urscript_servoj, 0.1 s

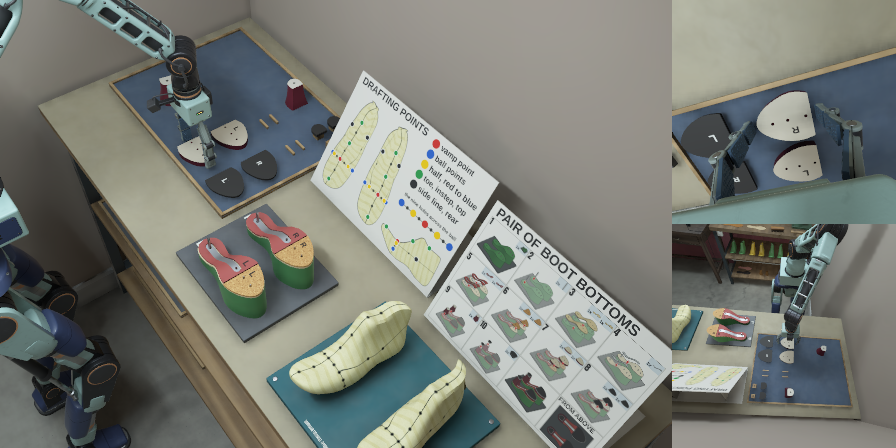R joints -19 47 -30 100 34 43 -28, 538 -28 30, 0 1 -100, 1 100 1, 102. Torso joints 411. Base. Camera 8 -1260 1323, 39 50 -77, 79 -61 1
servoj([-0.3298, 0.8210, -0.5276, 1.7433, 0.5908, 0.7421, -0.4965])
rq_move(67)
set_torso([0.411])
set_base([0.000, 0.000, 0.0000])

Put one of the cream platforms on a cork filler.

servoj([-0.3269, 0.8243, -0.5239, 1.7436, 0.5936, 0.7368, -0.4994])
